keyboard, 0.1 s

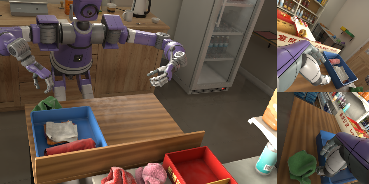R -345 770 1187, 0 100 0, 99 0 -13, 35, tips 15 22 124, 21 72 125, 4 72 125, -12 73 122. L 174 686 1287, -91 37 -20, -22 0 98, 40, tips 15 -19 124, 21 -75 126, 4 -74 126, -12 -75 122. Base. Camera 927, 8 52 85, 99 -16 0

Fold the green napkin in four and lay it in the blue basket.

R> a10 f2 s3 k1 e1 l2 x6 thumb 0 5 0 index 0 -3 0 middle 0 -5 0 ring 0 -6 0
